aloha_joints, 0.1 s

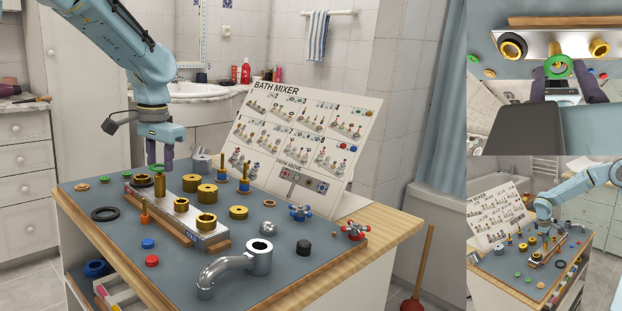R joints -1 30 17 96 -28 66 -6, 562 121 924, 0 1 -100, 18 -98 -1, 42. Torso joints 422. Base. Camera 188 -541 1179, 64 70 -30, 75 -66 4
[-0.022, 0.519, 0.303, 1.677, -0.483, 1.143, -0.112, 0.58, 0.422, 0.000, 0.000, 0.000]

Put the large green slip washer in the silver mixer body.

[-0.026, 0.543, 0.297, 1.703, -0.474, 1.083, -0.084, 0.45, 0.422, 0.000, 0.000, 0.000]
